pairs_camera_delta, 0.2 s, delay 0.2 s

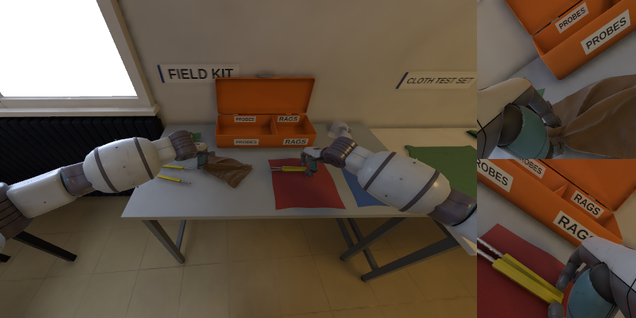R 321 50 825, -1 70 71, -3 -71 70, 11, tips 25 36 133, 26 78 135, 8 56 78. L -168 33 813, 0 71 70, 0 70 -71, 0, tips 22 -52 152, 31 -71 154, 6 -66 152. Base. Head 0 45. Camera 1447, 0 -71 -71

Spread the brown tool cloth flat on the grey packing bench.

R: position x=+0 y=+2 z=+2 rotation rx=-0.2 ry=+0.0 rz=-0.7 grip=-11 thumb thumb_x=+0 thumb_y=+6 thumb_z=-2 index index_x=+2 index_y=-9 index_z=-5 middle middle_x=+0 middle_y=+0 middle_z=+1 | L: thumb thumb_x=+2 thumb_y=-18 thumb_z=-7 index index_x=-1 index_y=+16 index_z=-6 middle middle_x=+0 middle_y=+3 middle_z=-1 | base forward=+0 left=+0 turn_left=+0.0
